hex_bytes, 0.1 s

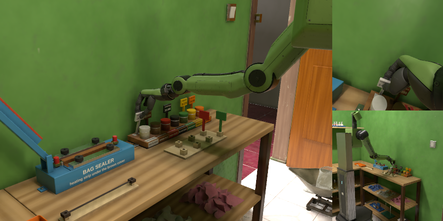R -97 402 1213, -43 90 5, -65 -35 67, 4, tips 15 36 124, 23 54 126, 6 55 125, -10 43 56. Base. Camera 1320, 0 30 95, 100 -1 0

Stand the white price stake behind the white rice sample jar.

7FE80A8077EC8047FCFFF800800800800800800800800800800800800800800800
